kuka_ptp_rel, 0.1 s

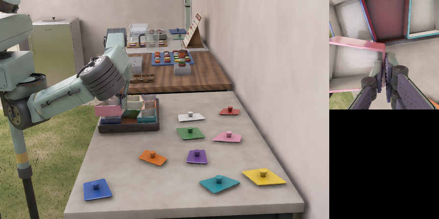R joints 36 111 -66 127 -59 95 14, 500 191 948, 0 0 -100, 99 -12 0, 3. Torso joints 582. Base. Camera 712 -1125 1409, -4 94 -35, 100 3 -4

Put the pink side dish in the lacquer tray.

PTP_REL {A1 -0.20, A2 0.53, A3 -0.45, A4 -0.32, A5 0.01, A6 -0.50, A7 6.67}
GRIP(0.0)
